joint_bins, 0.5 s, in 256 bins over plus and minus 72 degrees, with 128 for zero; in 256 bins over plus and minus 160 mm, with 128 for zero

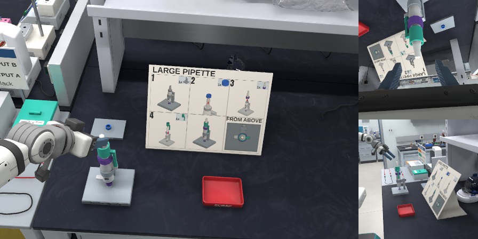R joints 14 -17 122 -4 27 6, 496 -118 295, 71 -22 -67, 29 96 0, 65. Torso joints 390. Camera -37 -391 977, 68 7 -73, 16 -98 6

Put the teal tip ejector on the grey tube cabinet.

128 128 127 128 129 128 151 92
